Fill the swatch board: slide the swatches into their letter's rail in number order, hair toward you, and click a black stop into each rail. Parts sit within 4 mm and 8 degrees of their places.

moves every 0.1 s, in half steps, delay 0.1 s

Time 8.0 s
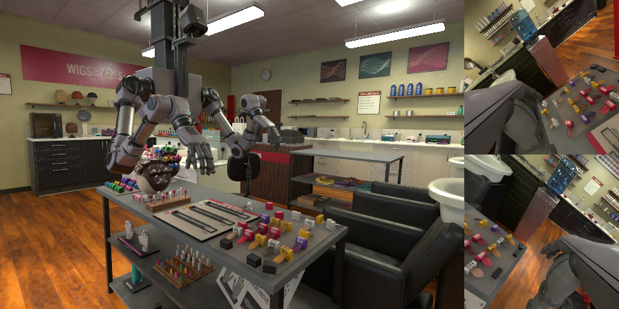C507 R473537450500600500571500430096t515488623i526605624m505606625r484606622l460602603e395538487 L537525535500600500429500570096t515512623i526395624m505394625r484394622l460398603e513537604

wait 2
Lr501511501l500502501
Lr504542494l505524507
Lr505563467l511553495
Lr504551447l512561467
Lr501523457l507539453
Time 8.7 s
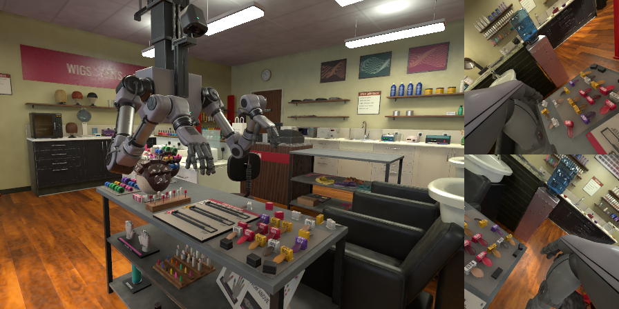C507 R473537450500600500571500430096t515488623i526605624m505606625r484606622l460602603e395538487 L537525535500600500429500570096t515512623i526395624m505394625r488436614l466424610e513537604

Lr500504478l502511465
Lr500501493l499498485
Lr500500495l500499494
R502492499 Lt500497501i500503501m500504500
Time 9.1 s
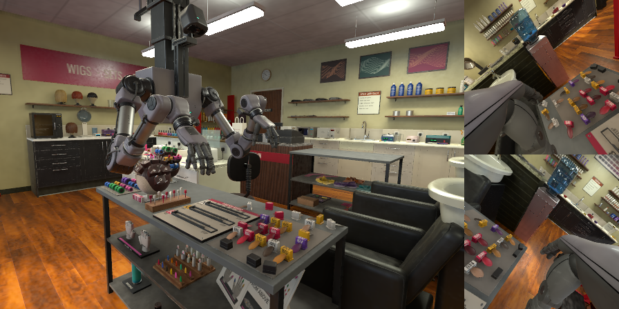C507 R473537450500600500571500430096t515488623i526605624m505606625r484606622l460602603e395538487 L537524535500600500429500570096t515512623i526395624m505394625r489460570l473462563e513537604

R506482498501500497500 Lt500493501i499507501m500507500
R512462493502500495500 Lt500490501i499510501m500510500r500500499
R516438492503498492500 Lt500489501i499510500m500511500
R520420490503498490500 Lt500490500i499510500m500511500
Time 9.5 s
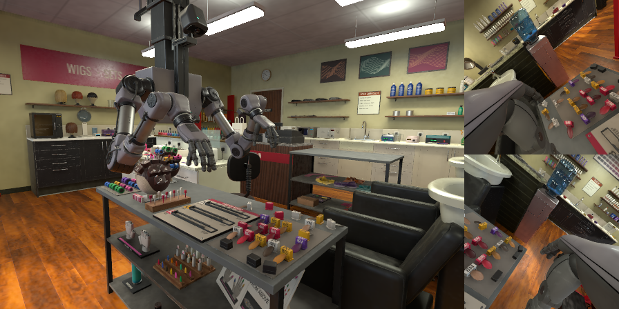C507 R474533449502600501571499430096t515488623i526605624m505606625r484606622l460602603e397536485 L537525535500600500429500570089t515505624i525402626m505401625r489460567l473462560e513537604

R519412493503498490500 Lt500489500i499510500m500511500
R516416496503496490500 Lt500489500i499511500m500511500
R510424498503496490500 Lt500489500i499510500m500511500
R506442498502498493500 Lt500489500i499510500m500511500
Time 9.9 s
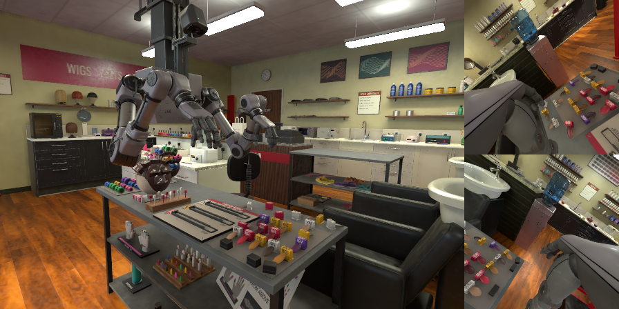C507 R478515448509600503573495431096t515488623i526605624m505606625r484606622l460602603e404528476 L537524535500600500429500570063t515492625i524415626m505414625r489460566l473462560e513537604

R504462499 Lt500490500i499510500m500511500
R503482501501500497500 Lt500491500i499505500m500505500
R501492502 Lt500497500i500505500m500505500
Lt500497500
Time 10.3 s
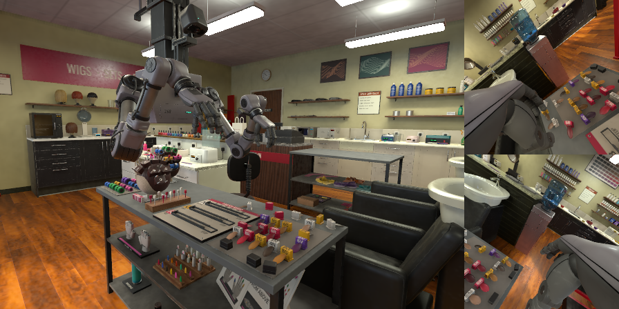C507 R479506448513599504573493432096t515488623i526605624m505606625r484606622l460602603e407523472 L537524535500600500429500570038t515480625i523427626m505427625r489460566l473462560e513537604

Lt500497499i500504499m500503499l500500499
Lt500500499i500501500m500501500
Lt500498500i500501500m500501500 B504499496
Lt500500501i500499500m500499500 B514495486
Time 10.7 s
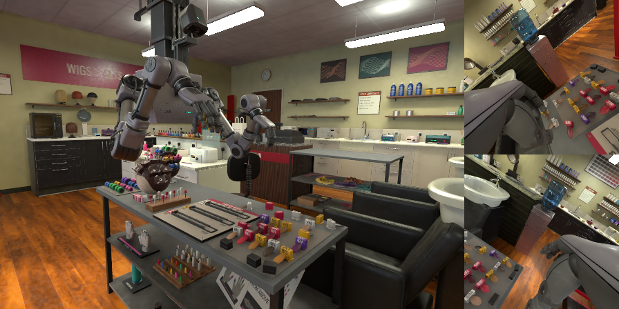C507 R479506448513599504573493432096t515488623i526605624m505606625r484606622l460602603e406523471 L537524535500600500429500570032t515477624i523430625m505430625r489460566l473462559e513537604

Ll500500501 B527490473
B540485461
B549481452
B555478446
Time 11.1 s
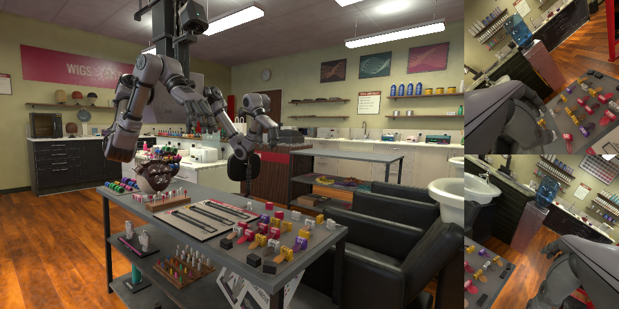C507 R474506434513599503568493427096t515488623i526605624m505606625r484606622l460602603e403523463 L538525517500600500434500575033t515477625i523429625m505429625r489460566l473462560e519537588

B557477444
B555478446
B550480450
B541484459
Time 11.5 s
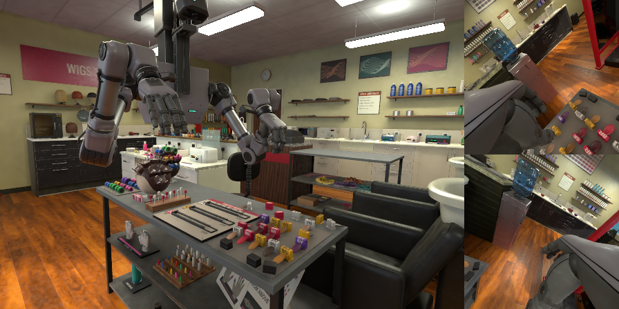C507 R459505403514599501555493417096t515488623i526605624m505606625r484606622l460602603e394523443 L535524474500600500447500585033t515477625i523429625m505429625r489460566l473462560e528537547

R499502503 B529488470
B517493483
hold
hold
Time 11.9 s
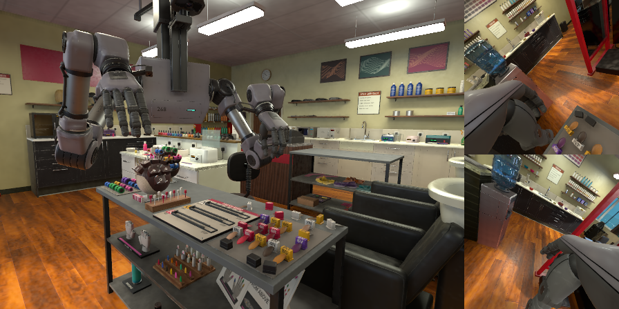C507 R448505385514599500547493412096t515488623i526605624m505606625r484606622l460602603e387523432 L530524449500600500455500590033t515477625i523429625m505429625r489460566l473462560e530537523

hold
hold
hold
hold
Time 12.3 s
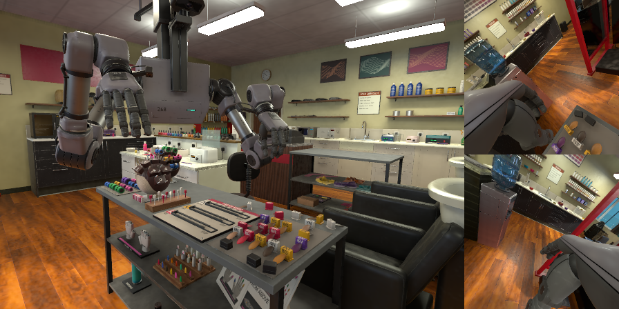C507 R448506386514599500547493412096t515488623i526605624m505606625r484606622l460602603e387523433 L531525450500600500455500589033t515477625i523429625m505429625r489460566l473462560e531537524

hold
hold
L499500496498500501500
L494500491495498504500
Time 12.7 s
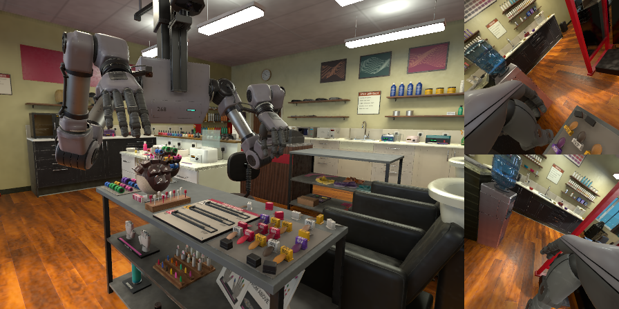C507 R448506386514599500547493412096t515488623i526605624m505606625r484606622l460602603e387523433 L531524450500600500455500589033t515477625i523429625m505429625r489460566l473462560e531537524

L490500485491496510500
L487498479486494514500
L483498472481492518500
L479496468477492522500
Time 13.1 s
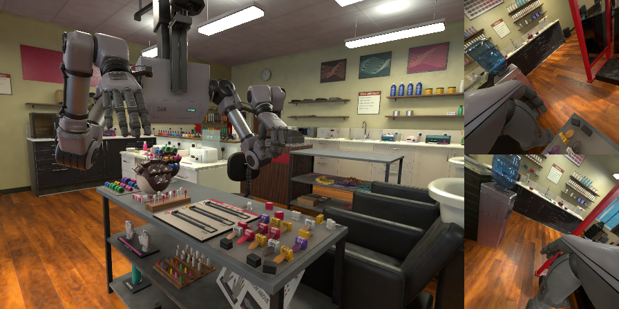C507 R448506386514599500547493412096t515488623i526605624m505606625r484606622l460602603e387523433 L528524446492599492452504588033t515477625i523429625m505429625r489460566l473462560e530538524

L473492463472490528500
L469488459469488536500
L466482458469486542500
L465476456466484550500
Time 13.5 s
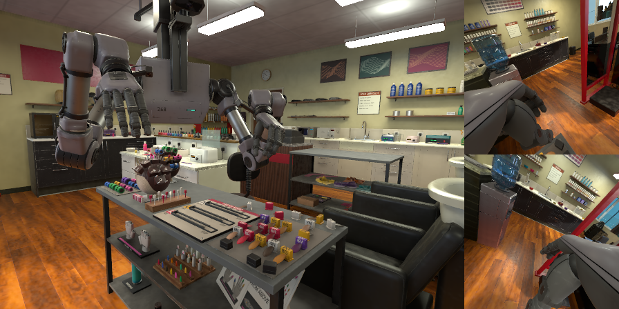C507 R448506386514599500547493412096t515488623i526605624m505606625r484606622l460602603e387523433 L521522437471591471444509582033t515477625i523429625m505429625r489460566l473462560e527540526

L464470458463484558500
L467462459462482567500
L472452462462480577500
L480446467462480584500
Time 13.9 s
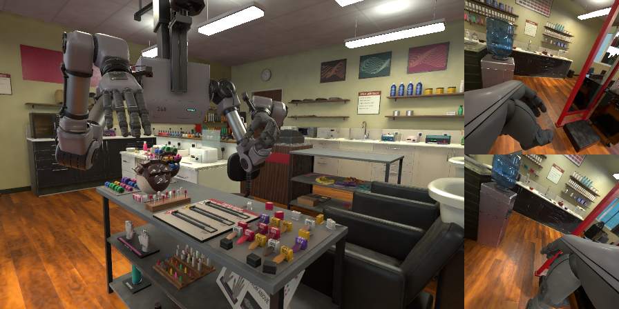C507 R448506386514599500547493412096t515488623i526605624m505606625r484606622l460602603e387523433 L513513427442560444431501572033t515477625i523429625m505429625r489460566l473462560e524542529

L492440475463480592500
L509438484462482601500
L527436492461482608500
L548442501462482616500
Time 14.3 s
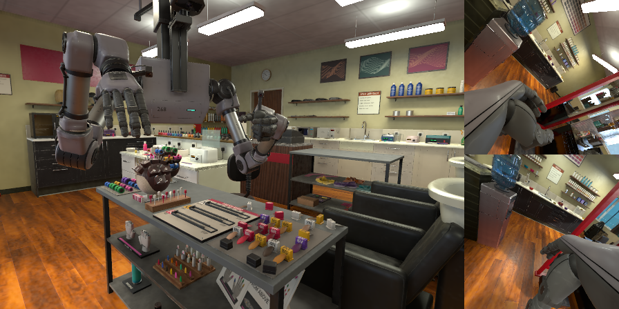C507 R448506386514599500547493412096t515488623i526605624m505606625r484606622l460602603e387523433 L512498421432495427432469566033t515477625i523429625m505429625r489460566l473462560e519545533

L569454511463482620500
L588470521462484621500
L606488534459484624500
L623512544454482630500
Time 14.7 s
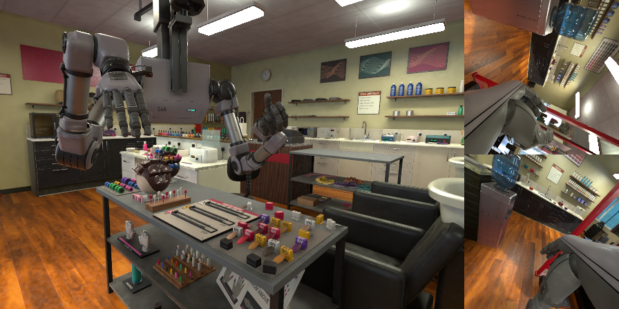C507 R448506386514599500547493412096t515488623i526605624m505606625r484606622l460602603e387523433 L530486424477430432466441573033t515477625i523429625m505429625r489460566l473462560e514548539

L635528559448484630500
L642538571441486629500
L647548579436488626500
L644560583432488622500
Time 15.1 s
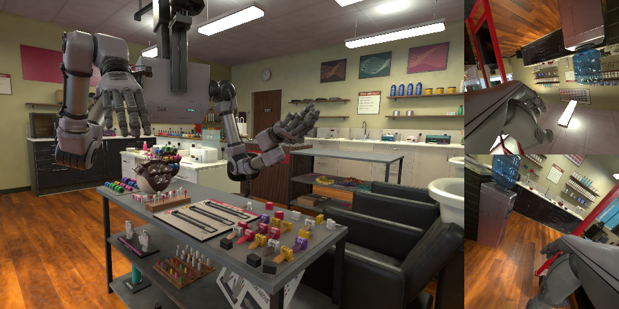C507 R448506386514599500547493412096t515488623i526605624m505606625r484606622l460602603e387523433 L562492439557426464508462592033t515477625i523429625m505429625r489460566l473462560e510549545

L643574585427484621500
L629586582427482615500
L613594578426478607500
L596598574429472599500
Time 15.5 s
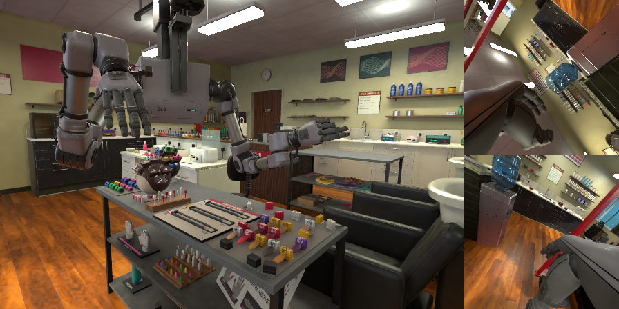C507 R448506386514599500547493412096t515488623i526605624m505606625r484606622l460602603e387523433 L593511458599490498505524597033t515477625i523429625m505429625r489460566l473462560e516547551

L577602571433466593500
L561606566436460590500
L544600562444458580500
L532594558450454574500
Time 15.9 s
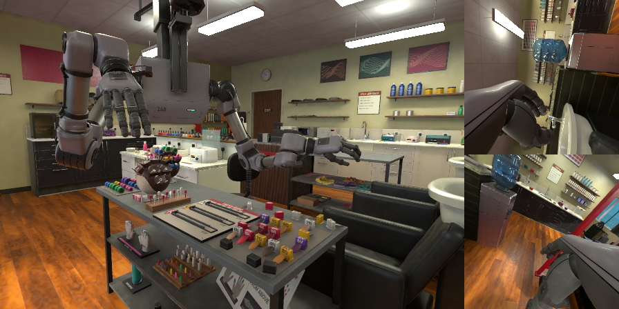C507 R448506386514599500547493412096t515488623i526605624m505606625r484606622l460602603e387523433 L608536473581557510454553571033t515477625i523429625m505429625r489460566l473462560e523544555

L520588557457452566500
L510578552463452558500
L499568548469452551500
L494558545475454546500
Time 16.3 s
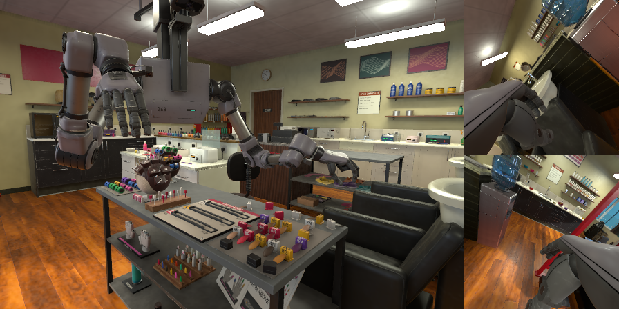C507 R448506386514599500547493412096t515488623i526605624m505606625r484606622l460602603e387523433 L610556485543590507413538532033t515477625i523429625m505429625r489460566l473462560e529541559

L493550542479456540500
L491542536485460534500
L488534530489466528500
L489524526494472522500
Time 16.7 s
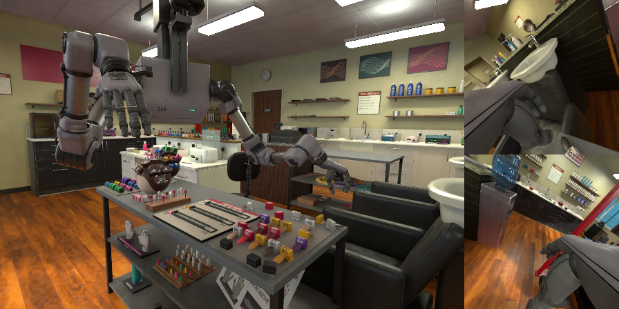C507 R448506386514599500547493412096t515488623i526605624m505606625r484606622l460602603e387523433 L607567494513599502401513498033t515477625i523429625m505429625r489460566l473462560e533538561

L490518523496478517500
L493514516497482514500
L495510510499488509500
L498504505500494504500
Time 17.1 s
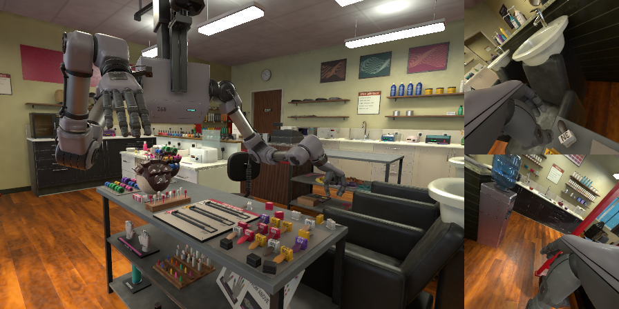C507 R448506386514599500547493412096t515488623i526605624m505606625r484606622l460602603e387523433 L605571498501600500402501482033t515477625i523429625m505429625r489460566l473462560e535536562

hold
hold
hold
R500498500 L500498500
R500488500e500488500 L500488500e499488498
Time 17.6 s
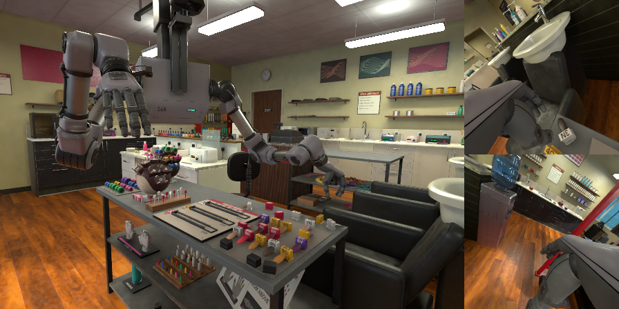C507 R448506386514599500547493412096t515488623i526605624m505606625r484606622l460602603e387523433 L604571498500600500402500480033t515477625i523429625m505429625r489460566l473462560e536536562

R500472500e500470500 L500472500e499472498
R500456500e502458499 L501456497e500458500
R500448500e502452495 L500448500e504454500
R500450500e503454497 L500450500e503456501
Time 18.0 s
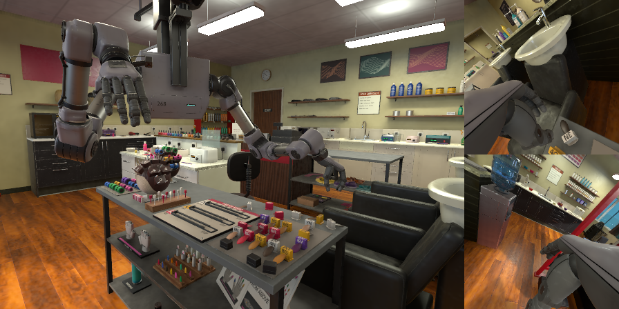C507 R448498386514599500547493412096t515488623i526605624m505606625r484606622l460602603e387517432 L604564498500600500402500481033t515477625i523429625m505429625r489460566l473462560e536531562

R500454500e501456497 L500454500e502456499
R500460500e500460500 L500458500e500458500
R500460500e500460500 L500460500e500460500
R500462500e500462500 L500462500e500462500
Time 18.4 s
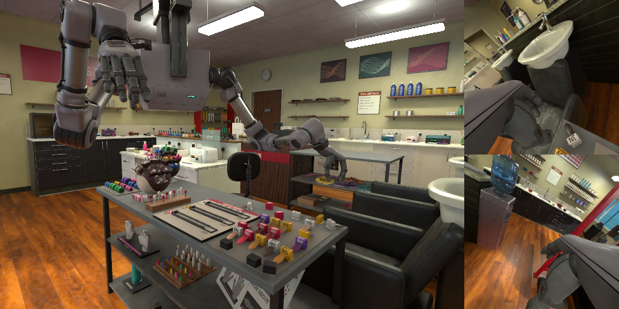C507 R448488386514599500547493412096t515488623i526605624m505606625r484606622l460602603e387507432 L604554498500600500402500481033t515477625i523429625m505429625r489460566l473462560e537521563

R500468500e499464503 L500466500e497464499
R500478500e495472509 L500478500e493468498
hold
hold
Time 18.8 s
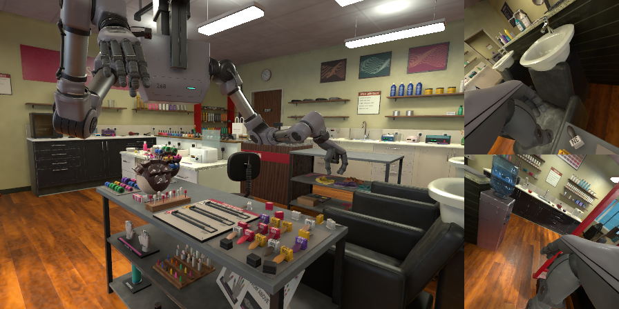C507 R448482386514599500547493412096t515488623i526605624m505606625r484606622l460602603e387500432 L605548498500600500402500481033t515477625i523429625m505429625r489460566l473462560e536513562

hold
hold
hold
L500500500
L500504500
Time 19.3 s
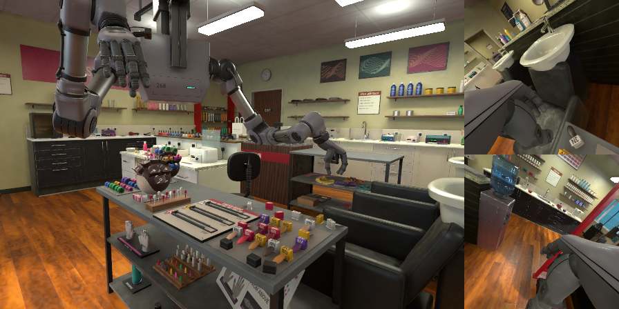C507 R448483386514599500547493412096t515488623i526605624m505606625r484606622l460602603e387500433 L604548498500600500402500481033t515477625i523429625m505429625r489460566l473462560e536513562

L500524500
L500546500
L498574501
L500594500
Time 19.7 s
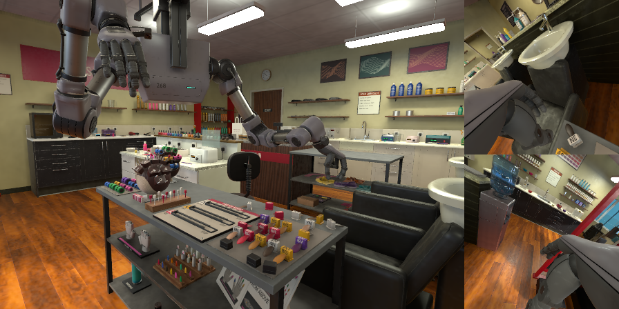C507 R448483386514599500547493412096t515488623i526605624m505606625r484606622l460602603e387500433 L605555498500600500402500481033t515477625i523429625m505429625r489460566l473462560e534514561

L498602501
L500604500
L500604500
L500598500
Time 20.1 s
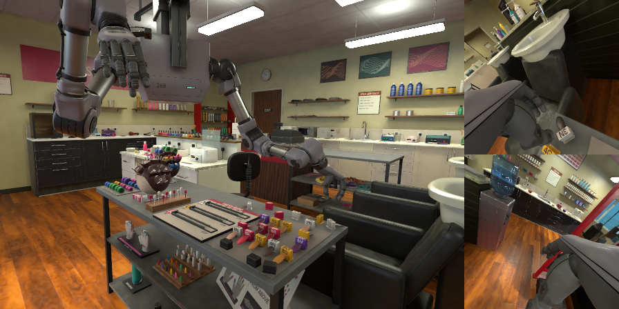C507 R448482386514599500547493412096t515488623i526605624m505606625r484606622l460602603e387500433 L605577498499600500402499481033t515477625i523429625m505429625r489460566l473462560e526519556

L500584500
L498568501
L500544500
L500526500
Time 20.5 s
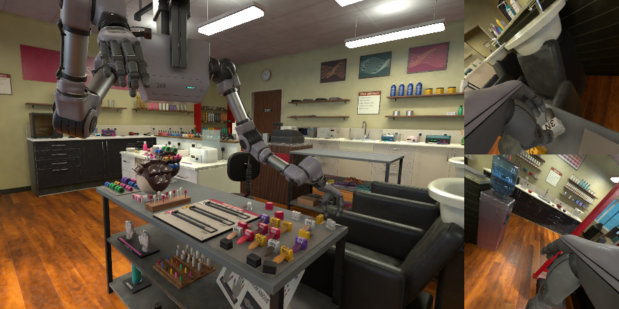C507 R448482386514599500547493412096t515488623i526605624m505606625r484606622l460602603e387500433 L604594498499600500402499481033t515477625i523429625m505429625r489460566l473462560e523521548

L503510501
hold
L500500500
hold
L500502500t500496499i500501500m500501500
L503512501t500493499i500505500m500504500
